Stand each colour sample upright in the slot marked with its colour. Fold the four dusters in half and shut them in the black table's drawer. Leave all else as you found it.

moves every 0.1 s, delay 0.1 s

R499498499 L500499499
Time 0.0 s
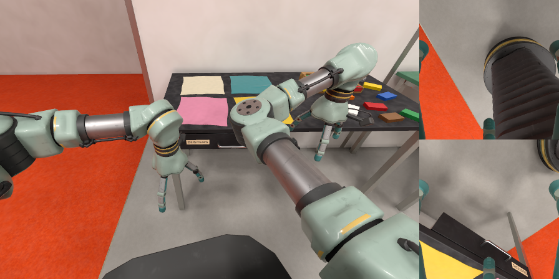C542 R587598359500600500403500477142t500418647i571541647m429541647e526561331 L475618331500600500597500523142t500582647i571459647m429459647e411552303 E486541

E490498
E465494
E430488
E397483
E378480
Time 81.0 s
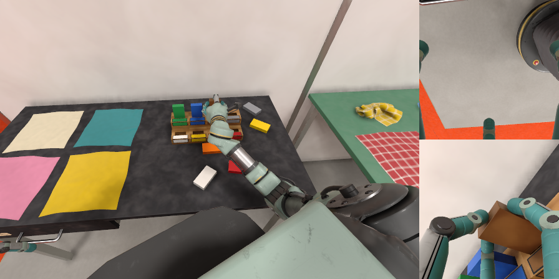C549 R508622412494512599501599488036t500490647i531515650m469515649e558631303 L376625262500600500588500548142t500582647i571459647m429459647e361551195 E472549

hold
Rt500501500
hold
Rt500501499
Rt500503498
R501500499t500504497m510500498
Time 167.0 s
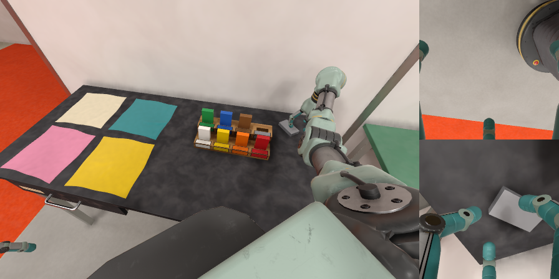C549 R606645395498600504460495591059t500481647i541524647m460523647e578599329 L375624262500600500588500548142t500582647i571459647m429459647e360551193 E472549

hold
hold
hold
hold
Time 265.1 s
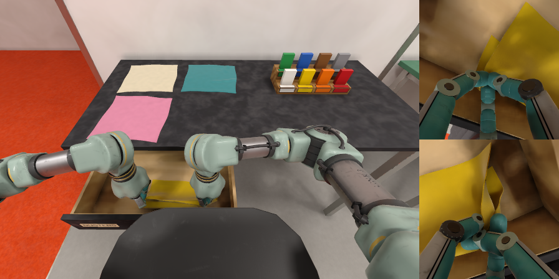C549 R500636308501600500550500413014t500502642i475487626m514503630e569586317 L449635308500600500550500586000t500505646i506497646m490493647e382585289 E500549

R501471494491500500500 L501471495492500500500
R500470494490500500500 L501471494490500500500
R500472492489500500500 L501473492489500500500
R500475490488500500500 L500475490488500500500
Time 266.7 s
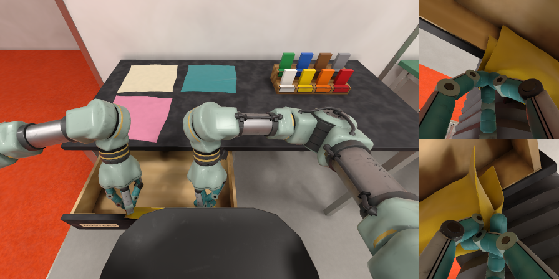C549 R500621295501593462549467420014t500502642i475487626m514503630e569576321 L449619296500593463551532580000t500505646i506497646m490493647e383570296 E500549

hold
hold
hold
hold
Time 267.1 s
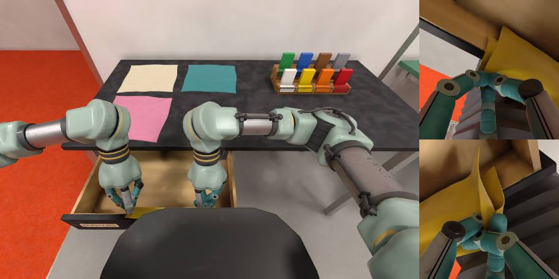C549 R500621295501593462549467420014t500502642i475487626m514503630e569576321 L449619296500593463551532580000t500505646i506497646m490493647e383570295 E500549

hold
hold
hold
hold
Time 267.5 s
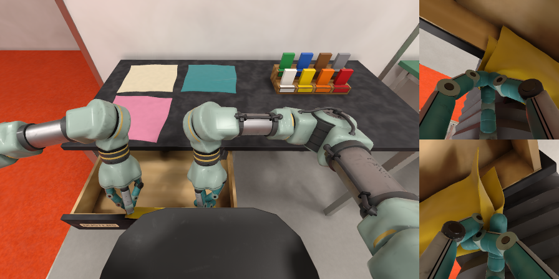C549 R500621295501593462549467420014t500502642i475487626m514503630e569576321 L449619296500593463551532580000t500505646i506497646m490493647e383570295 E500549

hold
R501500501503500501500 L501500501503500501500
R501501503507500501500e501504499 L501501503506499501500
R502503506511500501500 L501503507511500501500
R502504509515500500500 L501504509514500500500
R501506512516500500500 L500506512516500500500
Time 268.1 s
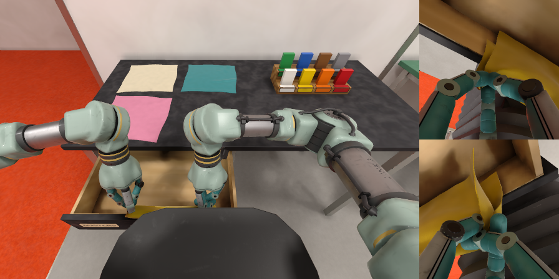C549 R500622297500595470550474417014t500502642i475487626m514503630e569576320 L449620297500595469550527582000t500505646i506497646m490493647e382570295 E500549

R501509514517500500500 L500508513517500500500
R501512514516500501500 L500511514516500500500
R502514514515500501500 L501513514514500500500
R501514514513500500500 L501514514513500500500
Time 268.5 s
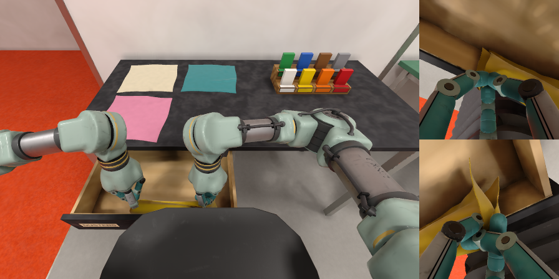C549 R500625302500599488550489414014t500502642i475486626m514503630e569576321 L449624303500599487550511586000t500505646i506497646m490493647e382573294 E500549

R501514514512500500500 L501515514512500500500e502520493
R501515513 L501515514e503521494
R501515513 L501516514505500500500
R501515513 L501515514
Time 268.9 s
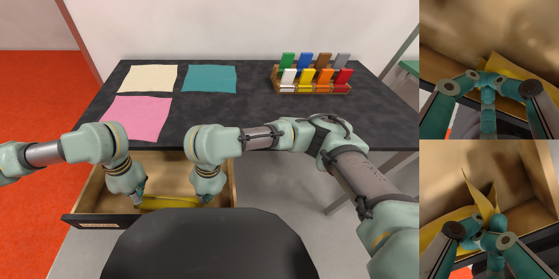C549 R500630307500600500550500413014t500502642i475486626m514503630e569579320 L449629308500600499550501586000t500505646i506497646m490493647e382578291 E500549

R501514514 L501516514
R501515513 L500515514
R501515513e502519492 L500516513
R501515513e502519492 L500516513
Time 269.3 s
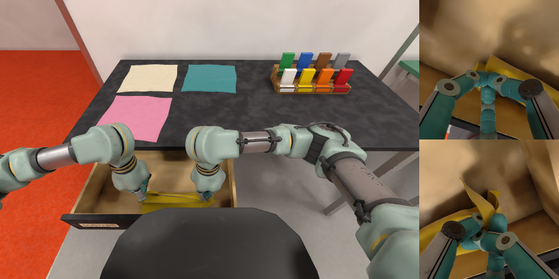C549 R500636312500600500550500413014t500502642i475487626m514503630e570584318 L449634313500600500550500586000t500505646i506497646m490493647e383584290 E500549

R501514513e501519492 L501516514
R501514513 L501515514
R501514513 L501515514
R501515513 L500515514
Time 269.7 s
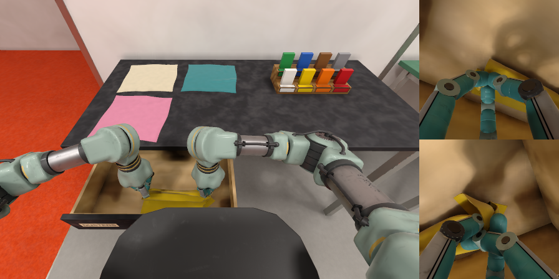C549 R500641317500600500550500413014t500502642i475487626m514503630e570590316 L449640317500600500550500586000t500505646i506497646m490493647e385588290 E500549

R501514513 L501515513
R501513511 L501513512
R501510509 L501511510
R501508507 L500509508
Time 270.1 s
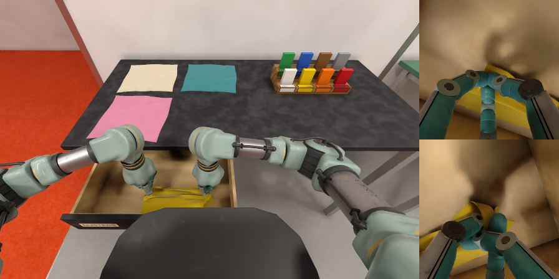C549 R501646321500600500550500413014t500502642i475486626m514503630e570594313 L449645322500600500550500586000t500505646i506497646m490493647e387592290 E500549

R501506505 L500506506
R501503503
hold
hold
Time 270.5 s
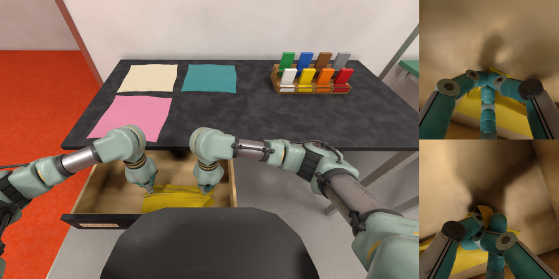C549 R501648323500600500550500413014t500502642i475486626m514503630e570596312 L448647324500600500550500586000t500505646i506497646m490493647e388593289 E500549

L501499499
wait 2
Rt500510492i506502505m495497503 Lt500480486i474515478m527518477
Rt500495499i524513515m484504510 Lt500498495i492505491m511508490
Rt500475504i543524520m468513515 Lt500516500i514492499m490496498
R501498499t500468505i547526520m461513517 L501498499t500521501i522487501m482491500
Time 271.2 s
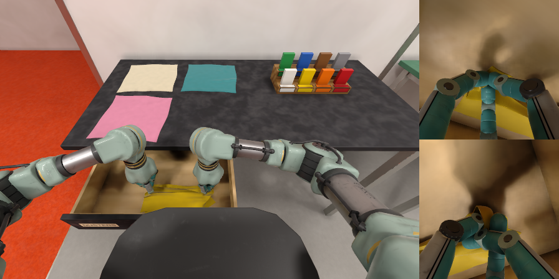C549 R501648323500600500550500413009t500499642i479489628m512505632e570596312 L449647324500600500550500586001t500506645i506498645m490494646e388594289 E500549

Rt500471503i545526516m461510511 Lt500522501i524484502m479489501
Rt500473503i520511506m487498503 Lt500517501i515490502m486492502
R500498499t500465503i480488493m517486493 Lt500508500i506496500m495497500
Rt500483503i461478480m535479482 L501498499i500500501
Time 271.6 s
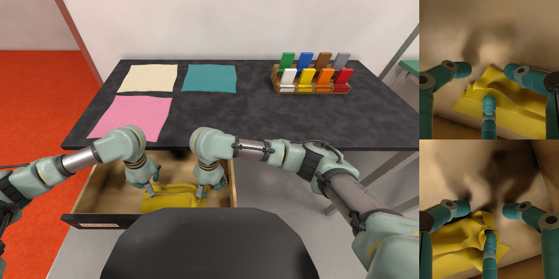C549 R501648323500600500550500413046t500462648i523513646m475515647e570596312 L449647324500600500550500586048t500530646i528483646m472484646e388593289 E500549

Rt500474498i501501502m493504501 Li499501500
Rt500494497i523514505m481511505 L500497499
R501498499t500504497i525518506
Rt500514498
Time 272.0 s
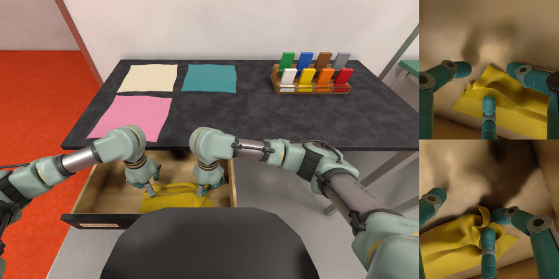C549 R500648323500600500550500413054t500438648i517510646m479512645e570596312 L449647324500600500550500586048t500532646i528484647m472484646e388593289 E500549

Rt500514499
R501498500t500511499 L501498500
Rt500512500m499501500
Rt500512500
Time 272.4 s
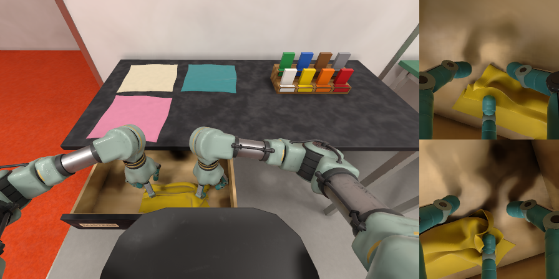C549 R501647323500600500550500413056t500455646i528516646m473515646e570596313 L448647324500600500550500586048t500532646i528484646m472484646e388593289 E500549

R501498499t500512500 L501498499
Rt500508498i486492495m515492495
Rt500502500i500500501m500500501
R500498499t500505499i493496498m506496498 L501498499
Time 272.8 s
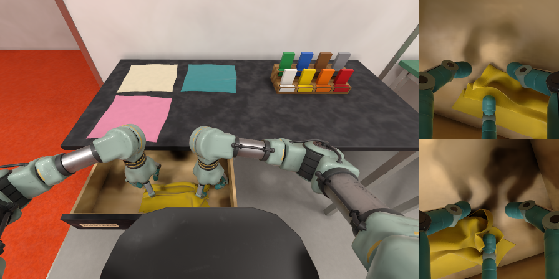C549 R501647323500600500550500413040t500468646i523513645m478513645e570595313 L449647324500600500550500586048t500532646i528484646m472484646e388593290 E500549

Rt500500501i507504502m493504502
Rm495503501 L501497499
R501498499
hold
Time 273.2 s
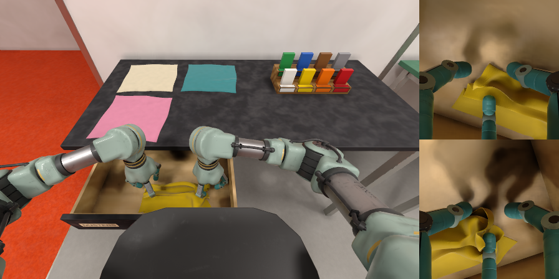C549 R500647323500600500550500413045t500468646i526515646m474515646e570595313 L449646324500600500550500586048t500532646i528484646m472484646e388593290 E500549

hold
R501498499
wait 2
R501495499 L500495499
R501491499 L500491499
R501485499 L499485499
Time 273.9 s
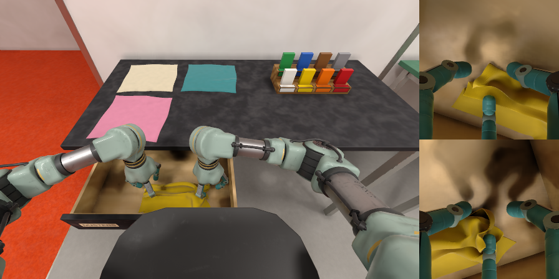C549 R501647323500600500550500413047t500468646i528516646m473516647e570595313 L449646324500600500550500586048t500532646i528484646m472484646e388593290 E500549

R501480499 L498481499
R501476499 L497477499
R502472499 L496474499
R503471500e501478509 L495473499
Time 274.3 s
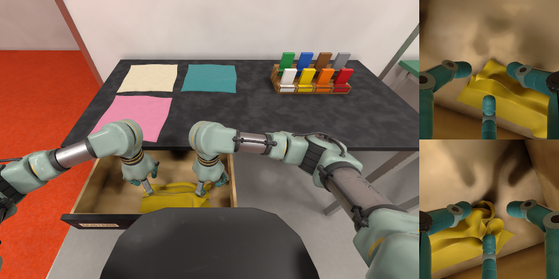C549 R501641323500600500550500413047t500468646i528516646m473516647e570590315 L448641324500600500550500586048t500532646i528484646m472484646e386589291 E500549

R505470500e502478508 L493474500
R506471501 L491476500
R508472502 L489479501
R508475502500500500500 L489482501
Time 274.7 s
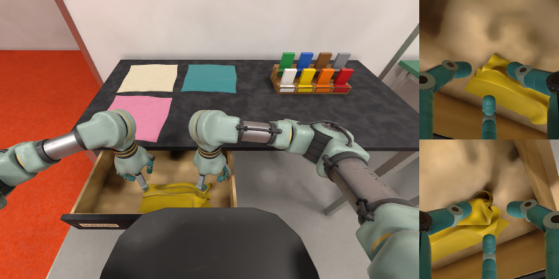C549 R502632323500600500550500413048t500468646i528516646m473516647e571583318 L446633324500600500550500586048t500532646i528484646m472484646e384583292 E500549

R507478502 L490485501
R506483501 L492488500
R505487500 L494490500
R503491500
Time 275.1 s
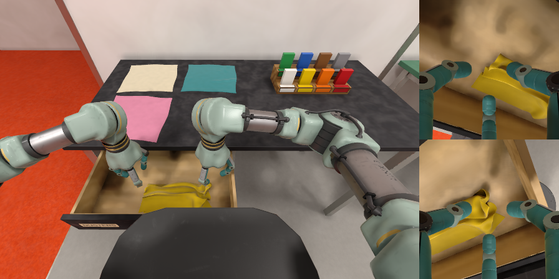C549 R504625324500600500550500413048t500468646i528516646m473516647e573576320 L442628325500600500550500586048t500532646i528484646m472484646e381579291 E500549

hold
L500498499
hold
hold
R501499499
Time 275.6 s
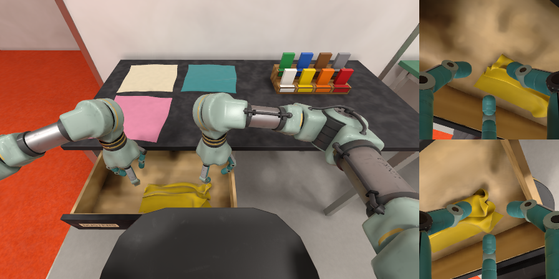C549 R504623324500600500550500413048t500468646i528516646m473516647e574574320 L441627325500600500550500586048t500532646i528484646m472484646e381578290 E500549

Rt500495500i504502500m496502500 Lt500505500i504498500m496498500
R500502498 L502501498
R498506497m496502500 L504504497i504498500
R495511495i502501500 L506508495
R493514494 L507511493
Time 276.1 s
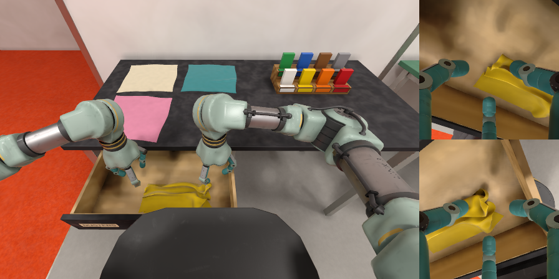C549 R504624324500600500550500413056t500464646i531518646m469518647e573575320 L441628325500600500550500586056t500536646i531482647m469482646e381578290 E500549

R491518492 L509514492e507516500
R490521492 L510517491
R489523491e487526493 L511518491
R489524492501500500500 L510519491
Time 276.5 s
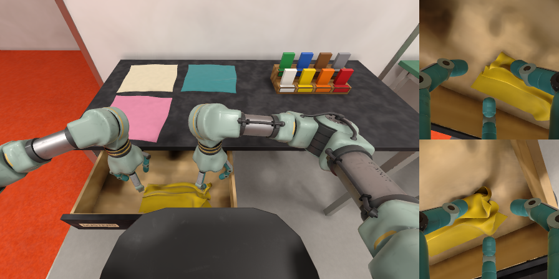C549 R501630322500600500550500413057t500463646i532518646m468518647e571580319 L444632322500600500550500586057t500537646i532482647m468482646e382582290 E500549

R491524493 L509519492
R493525494 L507521493
R495524496 L505521495
R497523497500500500500 L503520496
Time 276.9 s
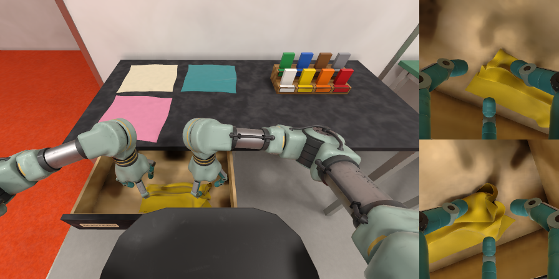C549 R498638320500600501550500413057t500463646i532518646m468518647e567588317 L446639320500600500550500586057t500537646i532482647m468482646e384587289 E500549

R498520498 L501518497
R499517499 L500515498
R500513499 L500511499
R500509499 L501508499
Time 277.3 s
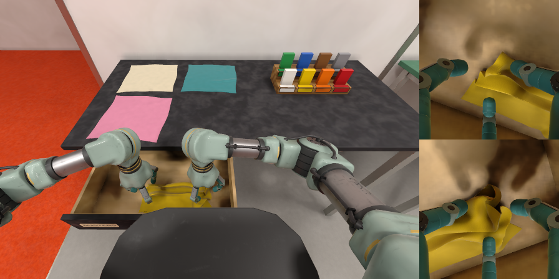C549 R497645320500600500550500413057t500463646i532518646m468518647e566594314 L447646319500600500550500586057t500537646i532482647m468482646e385592287 E500549

R501505499
hold
hold
hold
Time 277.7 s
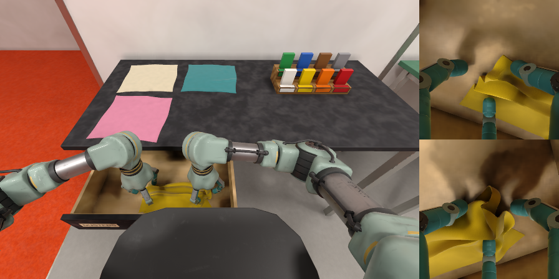C549 R497648320500600500550500413057t500463646i532518646m468518647e566596313 L447648319500600500550500586057t500537646i532482647m468482646e385594286 E500549

R500498499t500504500i497498500m504498500 Lt500497500i496502500m503501500
R499498499i496498500 L502499499t500496500m504502500
R498498499t500504500m504497500 Li496502500
R498499499t500504500i496498500m504497500 L503498499t500496500i496502500m503502500
Rt500504500i496498500m504497500 L503498499t500496500i496502500m503502500
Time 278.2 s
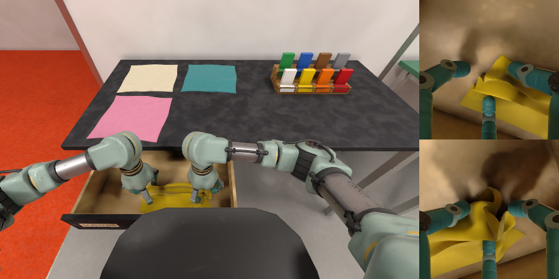C549 R496648320500600500550500413050t500467646i529517646m472517647e566596313 L447648319500600500550500586050t500533646i529484647m471483646e385594286 E500549

R499499499t500504500i496498500m504498500 L503498499i496502500m503502500
R499499499t500504500i496498500m505498500 L503499499t500496500i496502500m503502500
R498499499t500504500i496498500m505498500 L503499499t500496500i496502500m503502500
Rt500504500i496498500m504497500 L503498499i496502500m503502500
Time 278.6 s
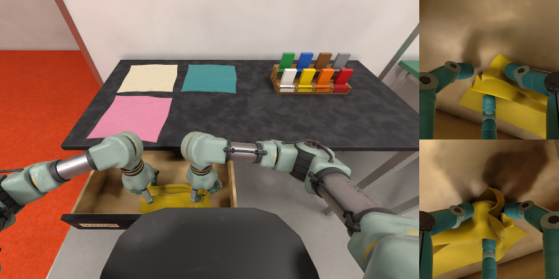C549 R496648320500600500550500413041t500471646i525514646m476514647e565596313 L448648319500600500550500586042t500529646i524486647m474485646e386594287 E500549

R498499499t500504500i496498500m504497500 L503498499t500496500i496503500m503502500
Rt500504500i496498500m504497500 L503498499t500496500i496503500m503502500
R499499499t500504500i496498500m505497500 L503499499i496503500m503502500
R499499500t500504500i496497500m505497500 L503499500t500496501i496502500m503502501
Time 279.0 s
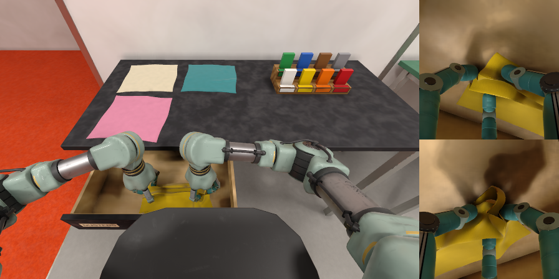C549 R495648320500600500550500413031t500476646i521512646m480511647e564596313 L448648319500600500550500586033t500524646i520489647m478487646e386594287 E500549

R499499500t500504500i496497500m505497500 L503498500t500496501i496502500m503502501
R498499500t500505500i496497500m505497499 L503498500t500496500i496502500m504502500
Rt500505500i495497500m506496499 L503498499t500494500i496502500m505503500
R498499499t500505500i495497500m506496499 L503499499t500494500i495503500m505503500
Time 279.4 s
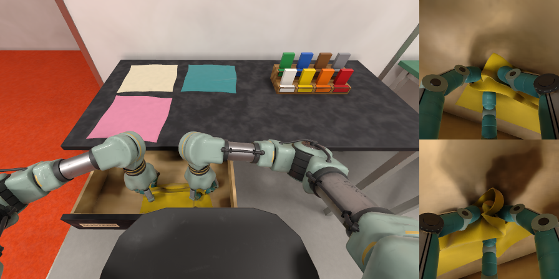C549 R494648320500600500550500413022t500480647i517510647m484509647e564596313 L449648319500600500550500586024t500520647i516491647m481489647e387594288 E500549

Rt500505500i495497500 L503499499i495503500m505502500
R498499499t500505500i494497500m505497500 Lt500494500i495503500m505503500
R499499499t500506500i493496499m505497500 L503499499t500494500i495503500m505503500
R499499499t500507499i492496498m506496499 Lt500494500i495503500m505503500
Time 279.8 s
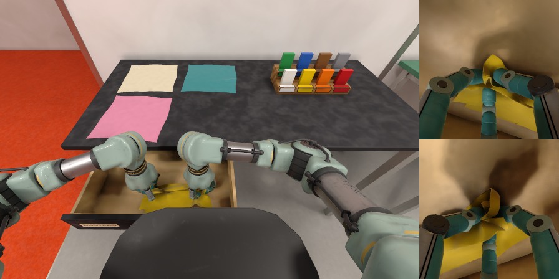C549 R494648320500600500550500413015t500484647i515508648m488507647e563596313 L450648319500600500550500586013t500514647i511494647m486492647e387594288 E500549

Rt500503499i496498498 Lt500493499i494503499m506504499
Rt500513494i483490490m515491491 Lt500493499i494504499m506503499
Rt500522487i471483480m526484480 Lt500497499i493505499m507504499
Rt500528482i464480471m533481471 Li497503498
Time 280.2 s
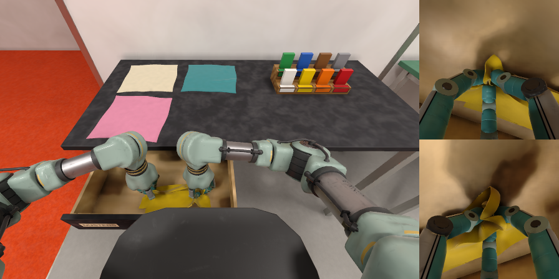C549 R493648320500600500550500413010t500487648i513507648m490506648e563596314 L450648319500600500550500586006t500510648i509494649m489494648e388594289 E500549

Lt500486493i484510490m515509491
Ri467482473m532482473 Lt500476487i473516479m526515480
Lt500470480i465521469m534520469
Lm534520470
hold
Lt500472481i467521470
hold
R501498499 L500497499
R501494499 L500493500
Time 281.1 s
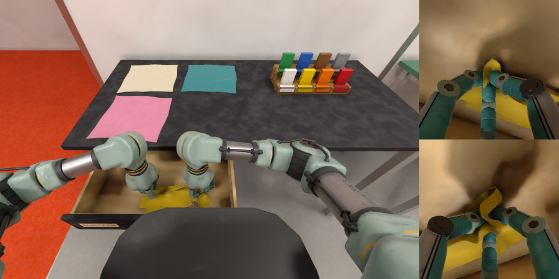C549 R493648320500600501550500413006t500489647i510506647m492505647e563595314 L450648319500600500550500586003t500508647i507494648m491494648e388594289 E500549

R501487499e499494503 L500486500
R501480499 L501479500
R501471500t500525484 L501470500
R501463500 L501463501
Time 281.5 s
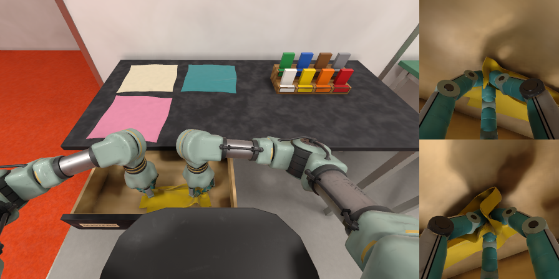C549 R493645320500600500550500413005t500490646i510505647m492505647e563594314 L450645319500600500550500586002t500508647i507494648m491494648e387592290 E500549

R502458501 L501458502e499473515
R502455502 L502455503
R504455504499500500500 L504455505
R506455506 L507454507
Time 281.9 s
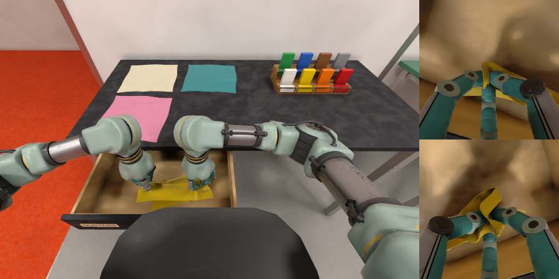C549 R494633320500600501550501413005t500490646i510505647m492505647e563583319 L450633320500600500550500586002t500508647i507494648m491494648e386583294 E500549

R509455508e507466508 L509455510
R511456510e508465507 L511456511499501500500
R512456511e510467505 L511456512
R512457512 L511457512
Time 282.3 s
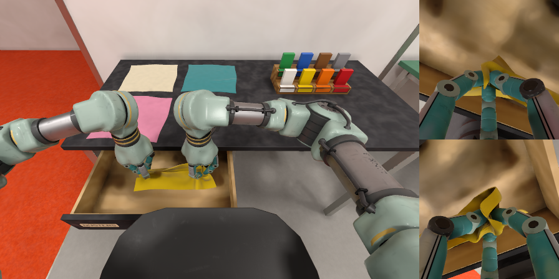C549 R496619323500600500550500413005t500490646i510505647m492505647e565571322 L453619323500600500550500586002t500508647i507494648m491494648e388572300 E500549

R511456512 L511456512
R512457512 L512457512
R513459513 L514459514
R516462516 L515462517
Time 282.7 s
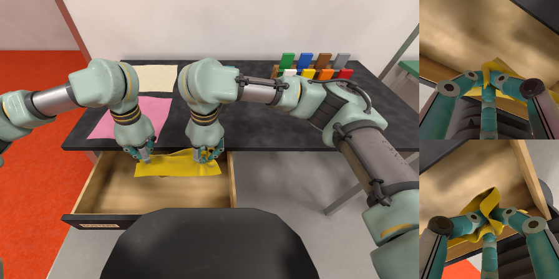C549 R499605327500600500550500413005t500490646i510505647m492505647e568559324 L456605327500600499551500586002t500508647i507494648m491494648e391561305 E500549

R518467520 L518467520
R522471524 L521471524
R525475527 L525475527e531486519
R526478529 L527478529e533490519
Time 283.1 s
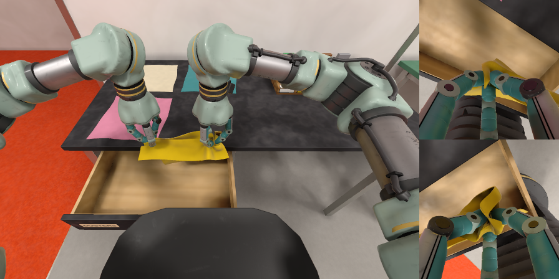C549 R504594333500600500550500413005t500490646i510505647m492505647e572549323 L461594334500600499551501586002t500508647i507494648m491494648e397551310 E500549

R527479530 L527480530
R527480531 L527480531
R527480530 L527480531
R526481530 L526480530
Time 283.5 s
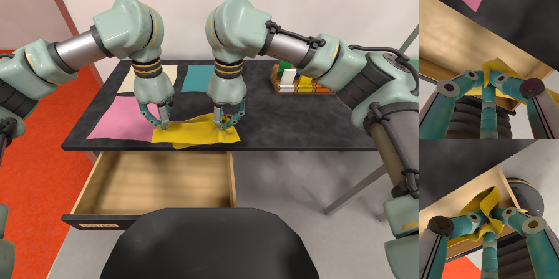C549 R513587343500600500550500413005t500490646i510505647m492505647e577545322 L469587344500600499551501586002t500508647i507494648m491494648e408547316 E500549

R524482527 L524482527
R521484524 L521484523
R517486519501500500500 L517487518
R513489514 L513489514
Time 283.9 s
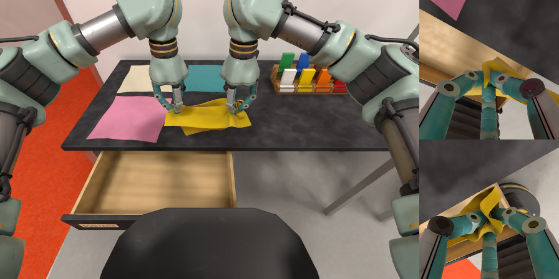C549 R521582353500600499550499413005t500490646i510505647m492505647e580542321 L477582353500600499551501586002t500508647i507494648m491494648e419542320 E500549

R508492509e500495499 L508492509501500500500
hold
hold
R501498499 L500498499
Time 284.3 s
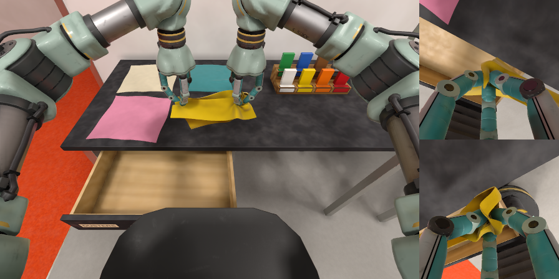C549 R524579357500600500550500413005t500490646i510505647m492505647e581540320 L481579357500600499551501586002t500508647i507494648m491494648e424540321 E500549

hold
hold
hold
hold
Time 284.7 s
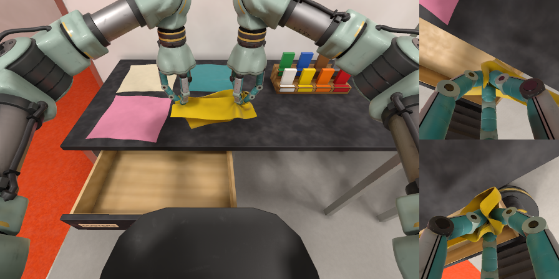C549 R524579357500600500550500413005t500490646i510505647m492505647e581539320 L481579357500600500551500586002t500508647i507494648m491494648e424540321 E500549

R499499499 L499499499
hold
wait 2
R500498495 L499498495
R500497491t500519488i474485480m525485480 L499497491
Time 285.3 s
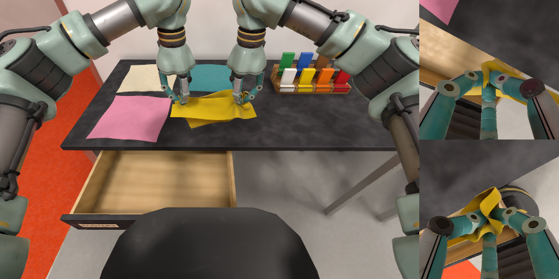C549 R524579357500600500550500413005t500490646i510505647m492505647e581539320 L481579357500600500551500586002t500508647i507494648m491494648e424540321 E500549

R500495486t500500496i494497493m504497493 L499495486
R499494483t500481500i514508499m484509499 L500494482
R499493480t500478501i519512500m478512500 L500493480
R499493478t500476501i522514501m476515501 L500493478
